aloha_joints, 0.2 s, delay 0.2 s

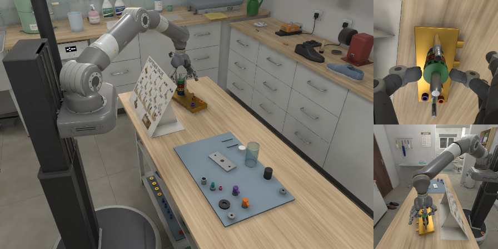R joints -55 67 -7 54 -11 69 2, 509 578 117, 0 1 -100, 89 46 1, 45, tips 0 -35 158, 30 97 175, 0 33 161, -30 97 175. Torso joints 880. Base. Camera 268 -1061 936, 14 81 -57, 99 -17 0
[-0.967, 1.171, -0.128, 0.941, -0.191, 1.209, 0.036, 0.30, 0.000, -0.035, 0.158, 0.030, 0.097, 0.175, 0.000, 0.033, 0.161, -0.030, 0.097, 0.175, 0.880, 0.000, 0.000, 0.000]

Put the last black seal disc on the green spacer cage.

[-0.943, 1.009, -0.146, 1.103, -0.182, 1.218, 0.060, 0.34, 0.000, -0.039, 0.160, 0.030, 0.124, 0.158, 0.000, 0.037, 0.163, -0.030, 0.123, 0.158, 0.880, 0.000, 0.000, 0.000]
